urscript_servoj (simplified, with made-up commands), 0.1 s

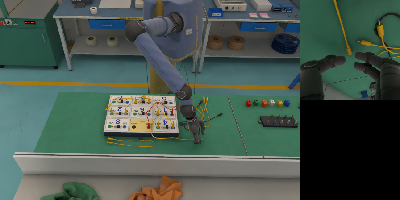R joints -34 119 4 91 -30 32 2, 758 -673 38, 28 31 -91, -50 85 14, 22, tips 0 -23 159, 15 22 160, -15 21 160. Torso joints 554. Base. Camera 1166 -1550 1194, -50 53 -68, 71 70 2
servoj([-0.5953, 2.0800, 0.0743, 1.5959, -0.5242, 0.5663, 0.0374])
rq_move(218)
set_thumb([0.000, -0.023, 0.159])
set_index([0.015, 0.022, 0.160])
set_middle([-0.015, 0.021, 0.160])
set_torso([0.554])
set_base([0.000, 0.000, 0.0000])

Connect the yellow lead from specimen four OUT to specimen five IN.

servoj([-0.6106, 2.0637, 0.0832, 1.6032, -0.5197, 0.5300, 0.0710])
rq_move(217)
set_index([0.015, 0.022, 0.161])
